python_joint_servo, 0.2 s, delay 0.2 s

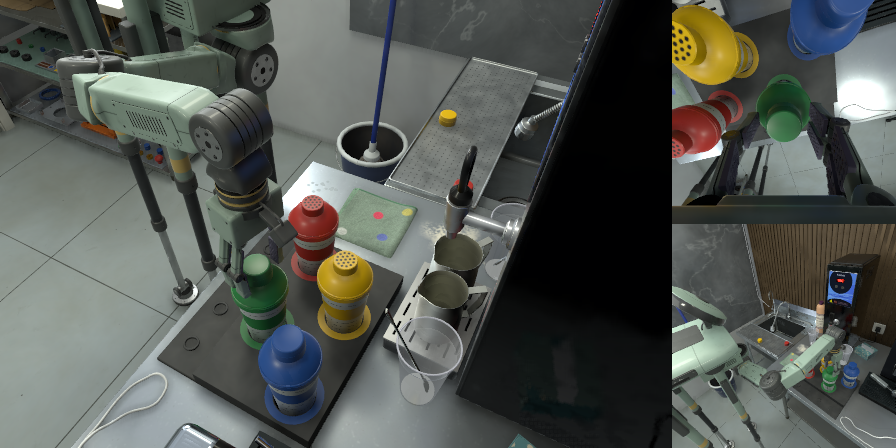R joints 90 108 -77 87 -72 103 7, 611 -365 998, 0 0 -100, -9 -100 0, 62. Torso joints 612. Base. Camera 980 -653 1578, -42 54 -73, 79 61 0
arm.servo_j([1.565, 1.888, -1.343, 1.514, -1.259, 1.804, 0.116])
arm.gripper.move(0.062)
torso.move(0.612)
base.move(0.000, 0.000, 0.000)

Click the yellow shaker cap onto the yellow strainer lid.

arm.servo_j([1.562, 1.897, -1.336, 1.503, -1.252, 1.814, 0.113])
